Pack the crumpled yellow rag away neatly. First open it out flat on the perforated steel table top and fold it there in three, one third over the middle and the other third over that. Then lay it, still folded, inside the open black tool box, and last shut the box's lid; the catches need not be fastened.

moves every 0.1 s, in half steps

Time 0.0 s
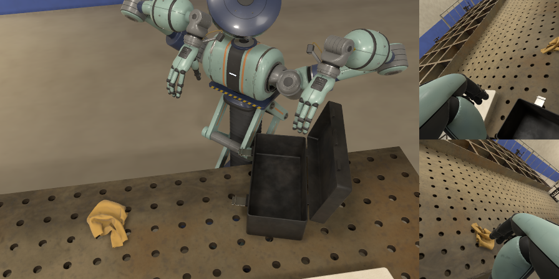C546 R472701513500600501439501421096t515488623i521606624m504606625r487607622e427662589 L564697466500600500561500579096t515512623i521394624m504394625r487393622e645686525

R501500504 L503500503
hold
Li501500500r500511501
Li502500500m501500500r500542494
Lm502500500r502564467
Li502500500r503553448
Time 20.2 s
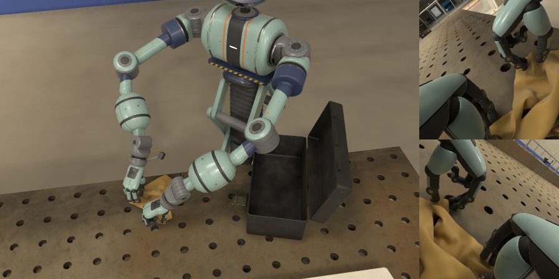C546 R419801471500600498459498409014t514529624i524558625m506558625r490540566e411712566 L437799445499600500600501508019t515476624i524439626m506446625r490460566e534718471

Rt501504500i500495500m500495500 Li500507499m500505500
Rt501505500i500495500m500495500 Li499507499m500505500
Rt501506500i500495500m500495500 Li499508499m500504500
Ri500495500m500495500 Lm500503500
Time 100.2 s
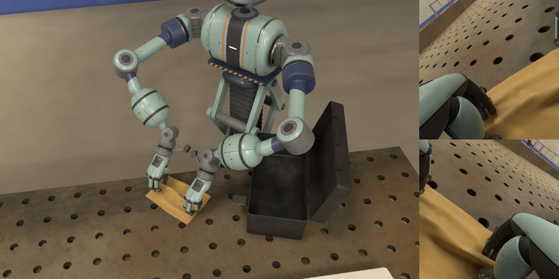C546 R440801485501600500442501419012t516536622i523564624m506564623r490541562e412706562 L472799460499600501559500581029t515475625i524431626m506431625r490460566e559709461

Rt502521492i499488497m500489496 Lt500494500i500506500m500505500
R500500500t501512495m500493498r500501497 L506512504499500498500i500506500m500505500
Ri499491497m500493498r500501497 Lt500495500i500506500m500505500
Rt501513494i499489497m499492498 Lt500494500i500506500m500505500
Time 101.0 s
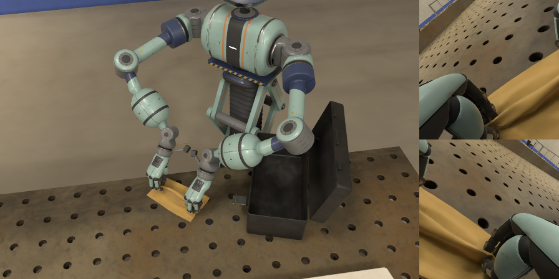C546 R440801485500600500442500419000t518546620i524559624m505555623r490543556e413706562 L472799460500600501559499581006t514464625i524445626m506443625r490460566e559709461

Rt501518492i497486495m500490496 Lt501494500i500506500m500505500
Lt501497499i500506499m500505500
Rt501518491 Lt501499499i500506498m500506499
Rt501519491i498485495m500489495 L504512500m500506499
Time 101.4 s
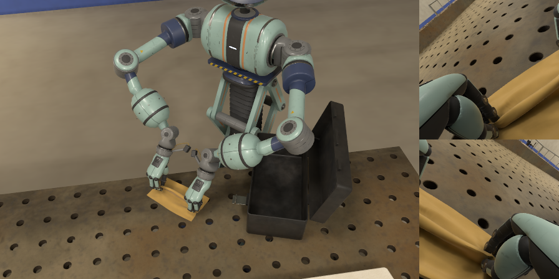C546 R440801485500600500442500419000t517546621i523559625m506555624r490543556e413706562 L472799460500600501559500581000t514463625i525449626m506448626r490460566e559709461

Ri498485494 Lt501497499i499501499m500504499
Rt501520490 Lt502484495i497506498m499505497r500500498
Rt501521490i498484494m499489494 Lt503473490i495511496m499510494r500500497
Lt505466484i495516493m498514491
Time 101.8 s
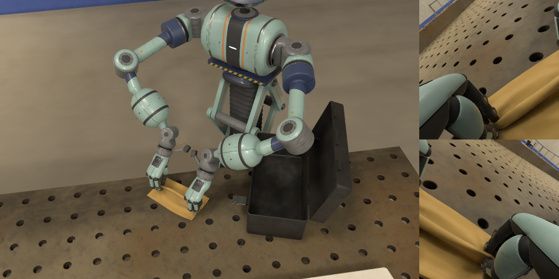C546 R440801485500600500442500419000t518545621i524558625m507554624r490543556e412706562 L472799460500600501559499581000t514463625i524450626m507449625r490460565e558709461

R501498502i497484494 L505506502r500500497
R500480500498502505500m498488494 L504486499495500504500t505467484i497516492r500500497e492496501
R498458494493502509500t500522489 L500464494491502510500e499486498
R499446492490502512500 L495448493490502512500i499517492r500500497
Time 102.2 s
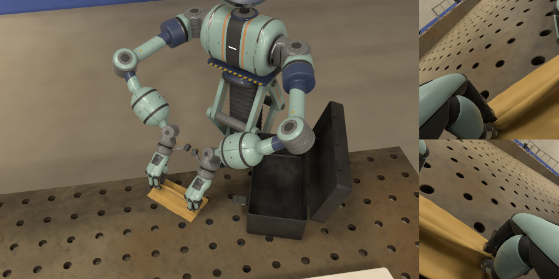C546 R439797484497600498441496419000t518545622i524558626m505554624r490543556e412704562 L472796459497600498559504581000t514462624i521449626m507449625r490460561e560707461

R495446491491504514500 L495448493490502512500
R493448488491504514500i497483493 L492448486488502513500r500499497
R489450483489504515500 L488450481489504515500
R486454480489504515500 L485452478489506515500i496516493r500499498
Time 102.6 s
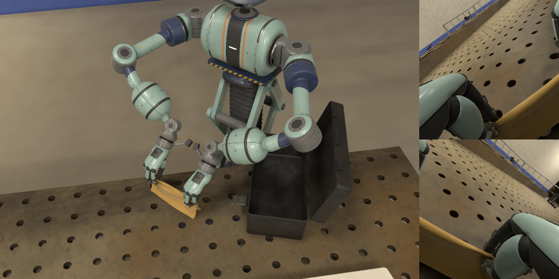C546 R437786480486599490440484422000t518546622i523558626m505553624r490543556e413699561 L469785456486599490560516579000t514462624i523450625m507449625r490459558e564704460

R486458480489504515500 L486458480489504515500r500499498e502494499
R491474488 L491476488e489494500
L499492496r500499499e487500501
Lr500499499
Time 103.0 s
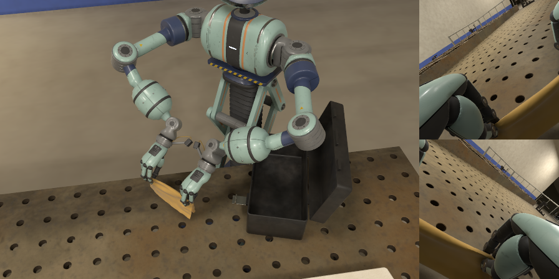C546 R434780477480597485440476424000t518546622i523558626m505553624r490543556e413697560 L467779452480597485560524576000t514462625i523451625m507449625r490458556e566702460

L503498503
hold
hold
hold
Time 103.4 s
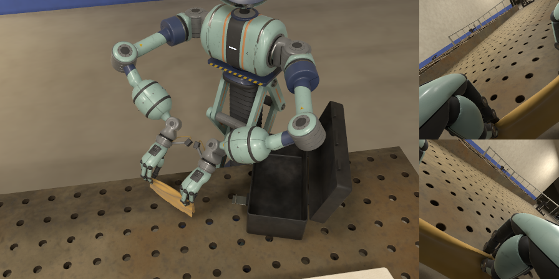C546 R434780477480597485440476424000t518546622i523558626m505553624r490543556e413697560 L467779452480597485560524577000t514462625i523451625m507449625r490457555e566702460

hold
hold
hold
hold
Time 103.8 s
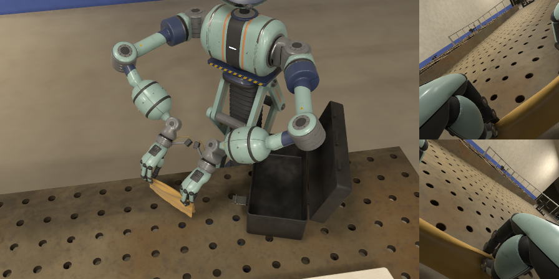C546 R434780477480597485440476424000t518546622i523558626m505553624r490543556e413697560 L467779452480597485560524577000t514462625i523451625m507449625r490457555e566702460

hold
hold
hold
hold
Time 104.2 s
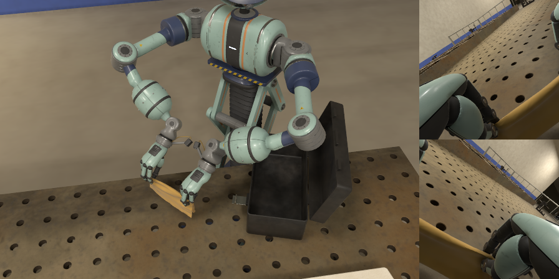C546 R434780477480597485440476424000t518546622i523558626m505553624r490543556e413697560 L467779452480597485560524577000t514462625i523451625m507449625r490457555e566702460

R483502483498502505500 L483500483498504505500
R463506465495506508500 L465500464495506508500
R456508457495506510500 L458502456495504508500e465514505
R456508457495504510500 L456502457495504510500e462514506
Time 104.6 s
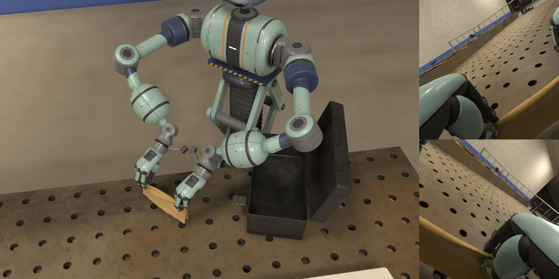C546 R428782470474595484439471426000t518546622i523558626m505553624r490543556e416699558 L460780446475595484561529574000t514462624i523451625m507449625r490457555e563704460

R456508459495504510500 L456500459495506510500e460516507
R456506459494506511500 L458498458494506511500e456522508
R457506461494506511500 L458500458494504511500
R459504460495504508500 L458500458494504511500
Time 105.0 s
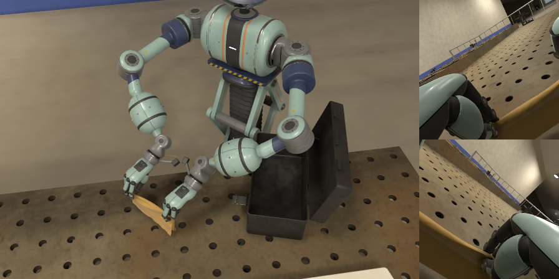C546 R417783460467592481439464429000t518546622i523558626m505553624r490543556e420703554 L450780436467593481561536571000t514462624i523451625m507449625r490457555e558707461

R456506459495504510500 L458502458495506510500
R460506464495506510500 L462498461495504510500
R478504481 L479498478496502506500
L496498495
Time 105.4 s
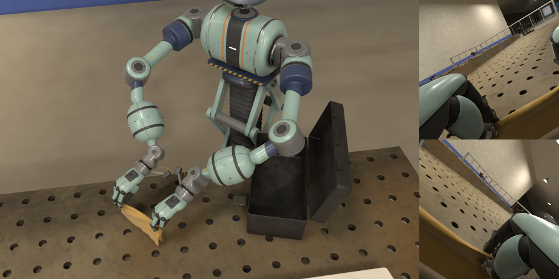C546 R409785452461590480439459432000t518546622i523558626m505553624r490543556e425707550 L442780428461590480561542568000t514462624i523451625m507449625r490457555e553712463

R500496504498500501500
R502496506
hold
hold
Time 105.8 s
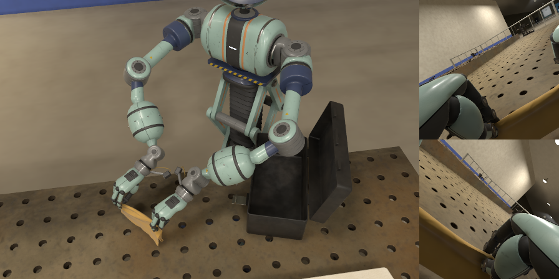C546 R409785452461590479439458433000t518546622i523558626m505553624r490543556e425707550 L442780428461590479561542567000t514462624i523451625m507449625r490457555e553712463

hold
hold
hold
hold
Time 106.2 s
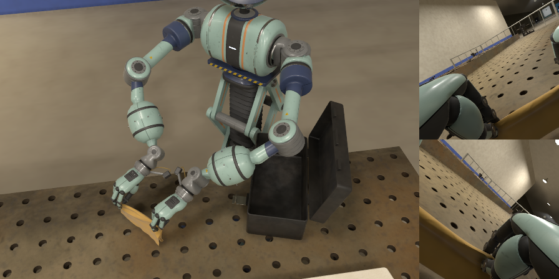C546 R409785452461590479439458433000t518546622i523558626m505553624r490543556e425707550 L442780428461590479561542567000t514462624i523451625m507449625r490457555e553712463

hold
R505500507 L505500507
R514506520 L514504520e489508504
R524512534501500502500 L526512533501502502500e501512502
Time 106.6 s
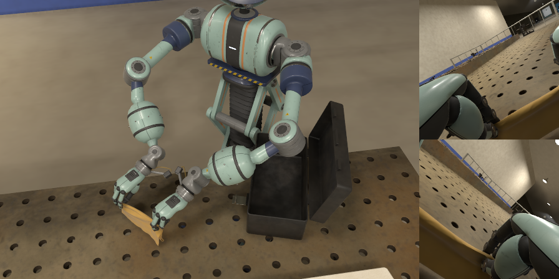C546 R410785453461590479439458433000t518546622i523558626m505553624r490543556e424707550 L442780428461590479561542567000t514462624i523451625m507449625r490457555e554712463

R528516541 L530514540
R531516542501502502500 L532516544
R529516542 L531514542
R529516542 L531516542500502500500
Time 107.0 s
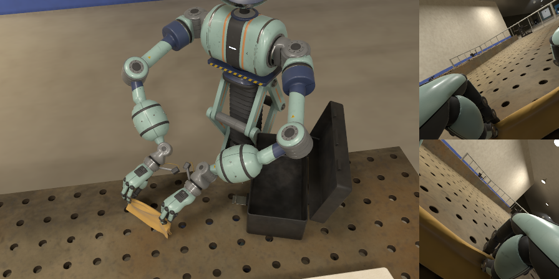C546 R416789462460589480439457433000t518546622i523558626m505553624r490543556e422708552 L449784437460589480561543567000t514462624i523451625m507449625r490457555e560715462

R529518542 L531514542
R530516540502502499500 L529516542502502499500e503512503
R528516541504502499500 L528516539503500497500
R528514539504500494500 L527518537504498494500
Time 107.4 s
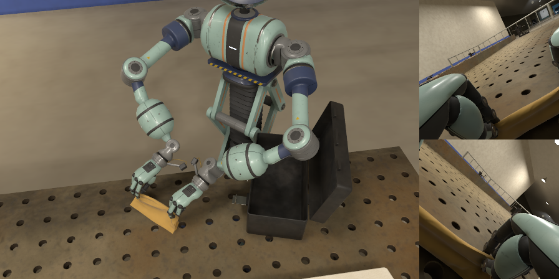C546 R422793470460590481438458433000t518546622i523558626m505553624r490543556e421710554 L455788446460590481562541567000t514462624i523451625m507449625r490457555e565717463

R524512536505496492500 L527524537507498491500
R521508533508494488500 L524524534508496488500
R520508529511492483500 L518522530509492484500
R516508524511492479500 L514520527509490479500e458490501
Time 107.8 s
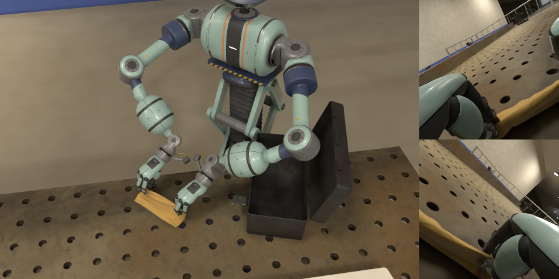C546 R427796477469594485438468428000t518546622i523558626m505553624r490543556e417709557 L460793453469594485562532572000t514462624i523451625m507449625r490457555e564718463

R510508522512490474500 L510518522512488474500e445480502
R506508517512488474500t501521489i497484493 L506516517513488473500t505468485i496514493m498514492e441480503
R504502509506490483500t500511495i499491496m501496497r500499502 L504508509508492482500t503478491i499504498m499506495r500501503
R504500505t498490501i500506499m502511500r500499505 L504502505t502500498i500490501m500491499r500501505
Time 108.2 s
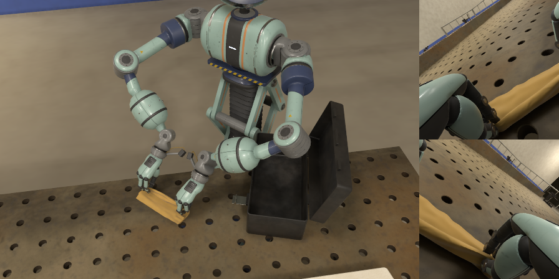C546 R429798481486599490439484422000t517546622i523558626m505554624r490543556e413706562 L462797456486599491560516578000t514461624i524451625m506449625r490457556e557714463

Rt498475503i500515500m501520501r500497509 Lt501516500i500480501m500485500r500504507
Rt497471503i500517500m501520501r500498508 Lt501520500i500480500m499480500r500502507
Rm500514502 Lt500519501i500485499r500501506
Rt499491500i500505500m500505501 Lt500508500m500492500
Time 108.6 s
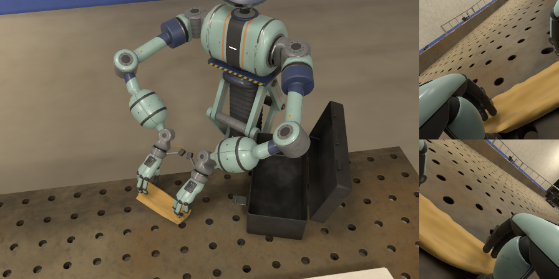C546 R429798480486599490440484422039t515520624i524574625m506574625r490540565e412706562 L462797456486599491560515578033t515477624i524430626m506429625r490460564e557713463

Rt500498500i500501500 Lt500502500
Lt500499500
hold
Lm500501500
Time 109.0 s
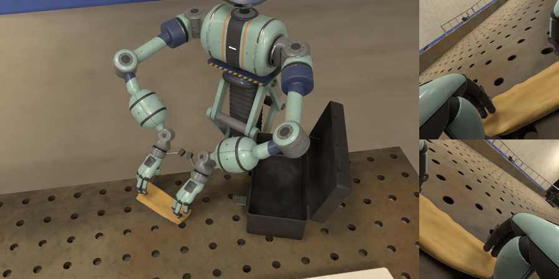C546 R429798480486599490440484422043t515518624i524576625m506575626r490540566e412706562 L462797456486599491560515578037t515479624i524428625m506427625r490460566e557713463

hold
hold
hold
hold
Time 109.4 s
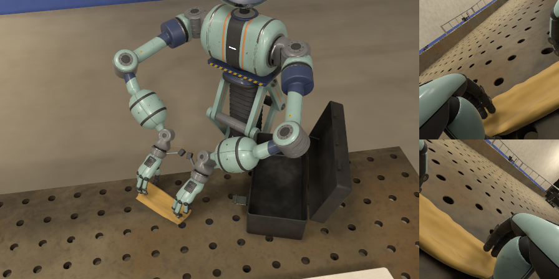C546 R429798480486599490440484422043t515518624i524576625m506575626r490540566e412706562 L462797456486599491560516578036t515479624i524428625m506428625r490460566e557713463

hold
hold
hold
hold
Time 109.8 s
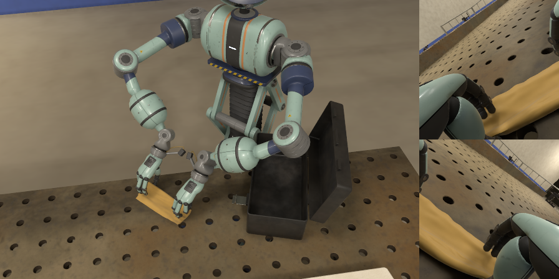C546 R429798480486599490440484422043t515518624i524576625m506575626r490540566e412706562 L462797456486599491560516578036t515479624i524428625m506428625r490460566e557713463

hold
hold
hold
hold
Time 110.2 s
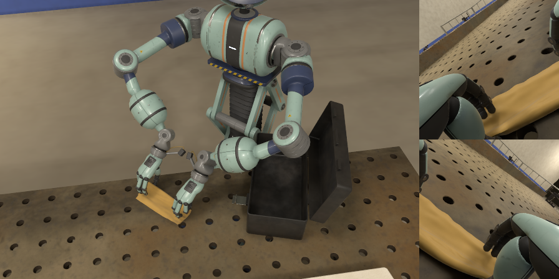C546 R429798480486599490440484422043t515518624i524576625m506575626r490540566e412706562 L462797456486599491560516578036t515479624i524428625m506428625r490460566e557713463

hold
R504474505 L504474505
R505450509 L505450507500502500500
R503442514502500499500 L505442507501506497500
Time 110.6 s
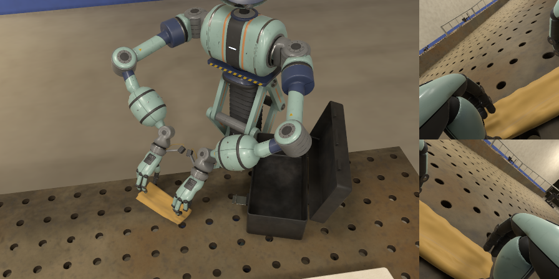C546 R429793481486599490440484422043t515518624i524576625m506575626r490540566e411703563 L462792456486599491561516578036t515479624i524428625m506428625r490460566e558711462

R499448520 L504452505502512495500
R492456529503496497500 L498464501506522489500e488456496
R484462536502494495500 L497474497508532482500e478448498
R482466541502494495500 L494476496507538480500e470446501
